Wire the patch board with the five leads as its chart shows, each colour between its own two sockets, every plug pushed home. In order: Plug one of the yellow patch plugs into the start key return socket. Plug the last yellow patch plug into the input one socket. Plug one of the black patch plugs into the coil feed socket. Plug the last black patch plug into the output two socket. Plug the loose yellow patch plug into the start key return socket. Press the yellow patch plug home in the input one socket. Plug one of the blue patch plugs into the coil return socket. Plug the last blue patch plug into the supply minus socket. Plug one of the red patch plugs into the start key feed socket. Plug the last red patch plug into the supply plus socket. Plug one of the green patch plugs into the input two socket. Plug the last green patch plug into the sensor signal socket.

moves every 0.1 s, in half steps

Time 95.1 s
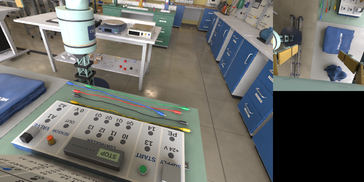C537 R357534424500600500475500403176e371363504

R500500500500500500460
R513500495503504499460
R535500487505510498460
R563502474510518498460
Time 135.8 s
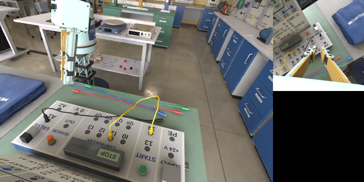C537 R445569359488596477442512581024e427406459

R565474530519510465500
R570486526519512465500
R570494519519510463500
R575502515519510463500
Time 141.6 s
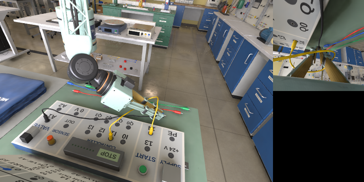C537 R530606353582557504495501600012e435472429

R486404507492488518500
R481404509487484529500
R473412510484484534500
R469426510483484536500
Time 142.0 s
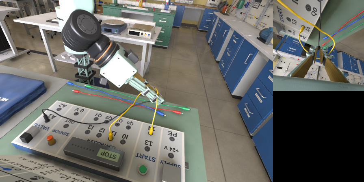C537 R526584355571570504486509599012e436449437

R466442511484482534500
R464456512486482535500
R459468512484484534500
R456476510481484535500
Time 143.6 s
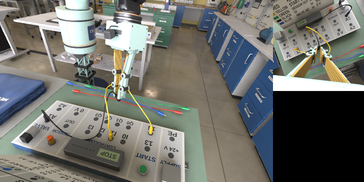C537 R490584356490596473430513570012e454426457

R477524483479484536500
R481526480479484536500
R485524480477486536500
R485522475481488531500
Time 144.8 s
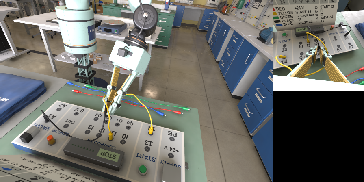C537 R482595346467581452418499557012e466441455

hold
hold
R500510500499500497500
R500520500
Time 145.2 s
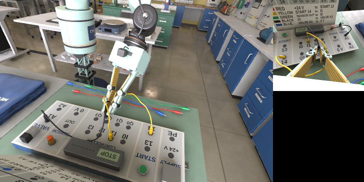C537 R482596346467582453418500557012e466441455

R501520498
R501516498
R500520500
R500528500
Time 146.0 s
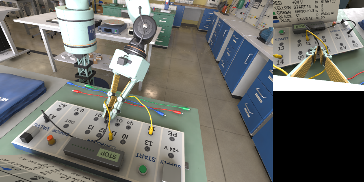C537 R482602346467581451418500557012e467447453

hold
R498508499
R500504500503500497512
hold
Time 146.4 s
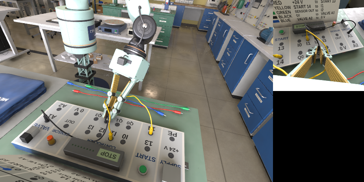C537 R482602346467581452418500557012e467446453

R500504500
R498500499
R499496502
R504480506
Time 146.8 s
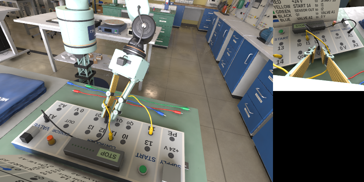C537 R482603346467582453418500557024e467446453

R512458512
R519432520507494503500
R522418528517488506500
R520416529525482507500
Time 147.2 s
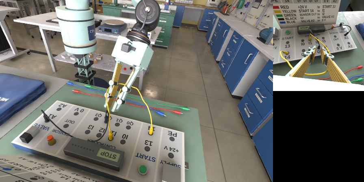C537 R485590350468583455415496553024e466436458

R515426529529478509500
R511440529531478510500
R505444531533478511500
R500450533533478509500
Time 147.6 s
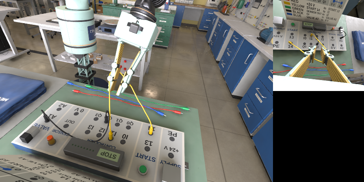C537 R488576356469589467408481535023e463427462

R496454538532478508500
R489458543531478510500
R484462543531476510500
R474470547533476511500
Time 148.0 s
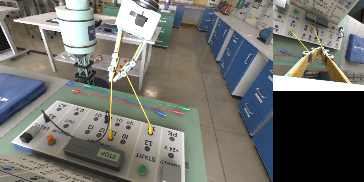C537 R487570362468593481406470513021e461425462

R467464557533478511500
R464466565533476511500
R497492507500500500496
R505486498489508495500
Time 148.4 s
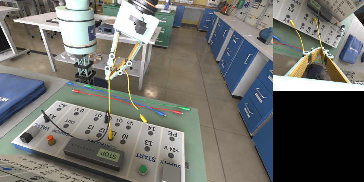C537 R483570367464593492407464499021e461429459

hold
hold
hold
hold
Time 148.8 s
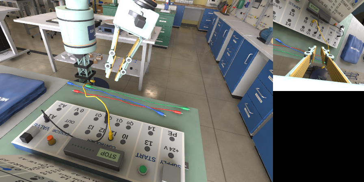C537 R484568367466593488406466501023e460426461

hold
hold
hold
hold
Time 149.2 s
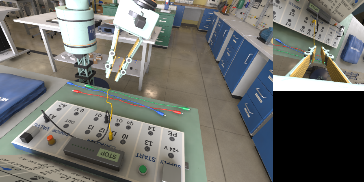C537 R484568367466593488406466501023e460426461

hold
hold
hold
hold
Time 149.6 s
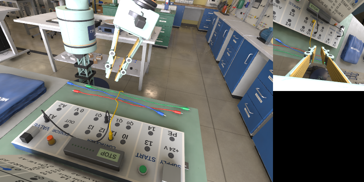C537 R484569367466593488406466501023e460426461

hold
hold
hold
hold
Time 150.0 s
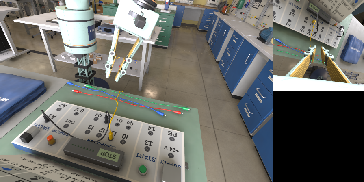C537 R484569367466593488406466501023e460426461

hold
hold
hold
hold
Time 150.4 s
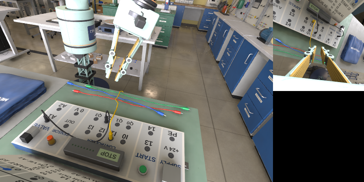C537 R484569367466593488406466501023e460426461

hold
hold
hold
hold
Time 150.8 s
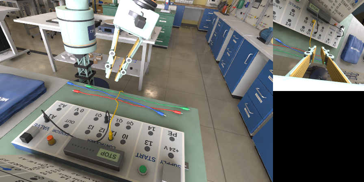C537 R484569367466593488406466501023e460426461

hold
hold
hold
hold
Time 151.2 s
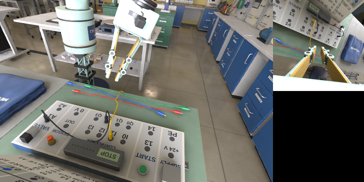C537 R484568367466593488406466501023e460426461

hold
hold
hold
hold
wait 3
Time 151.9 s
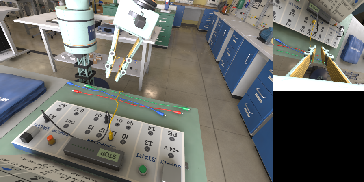C537 R484568367466593488406466501023e460426461

R505500522500502500517
R512500550497504501500
R523500579490512498500
R528504597485520495500
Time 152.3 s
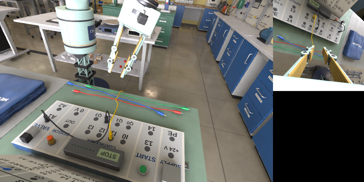C537 R488569379466593486406467509040e462420466

R532514607483524494500
R535524605483526494500
R538534599483528494500
R537542596484528492500
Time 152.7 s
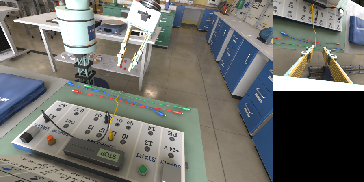C537 R494574398467592478408474528040e470411479

R538554590484530492500
R535564582483530494500
R533576571481532493500
R530584560479532493500
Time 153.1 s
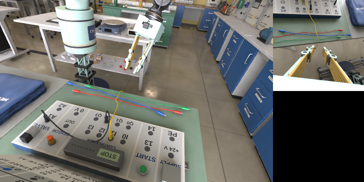C537 R503590418466589471417486555040e482415487

R524594544480530491500
R518602533480530491500
R512606517479528493500
R507606503481526493500
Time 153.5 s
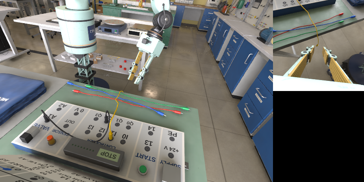C537 R506612424462586465432500573040e496431487

R499590493487516494500
R495566487
R496540489
R497526492
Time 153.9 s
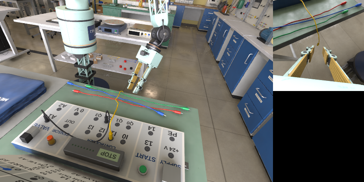C537 R505625422462585464436503576040e501445484

R498514495499500497500
hold
hold
R500500500
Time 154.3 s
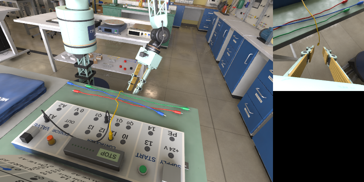C537 R505626421462585463436504576040e501446483

hold
hold
R489518490501498498500
R479538479502498496500
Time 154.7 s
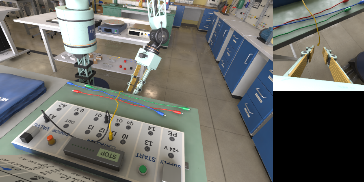C537 R505628420463585463435505576040e500447482

R471560471
R471566471502500496496
R477564474
R479554479501498498492
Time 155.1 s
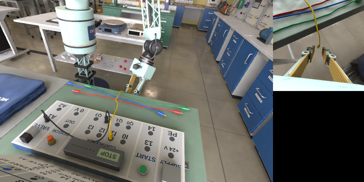C537 R498643414464587465436504576034e498458473

R486538487
R490524489
R494512493
R496506498
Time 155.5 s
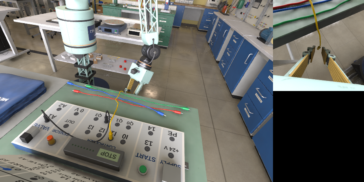C537 R496648412465587465435504576032e497463470

hold
R500500500
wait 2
R500500500500500500468
hold
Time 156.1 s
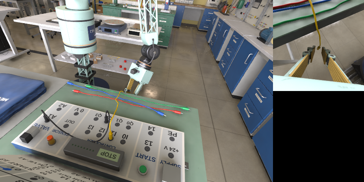C537 R496648412465587465435505576032e497463470

hold
hold
hold
hold
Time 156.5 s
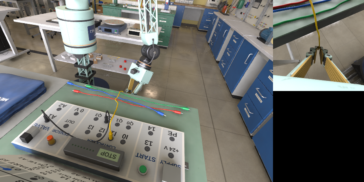C537 R496648412465587465435505576012e497463470

R501492503
R502478505
R505454509
R507430510
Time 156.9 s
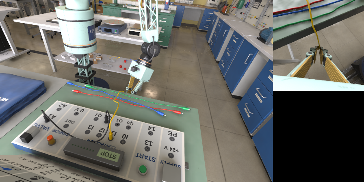C537 R497643413466587464435505575012e497459472

R508412512
R509400509
R511394505501498503500
R513392500500494504500
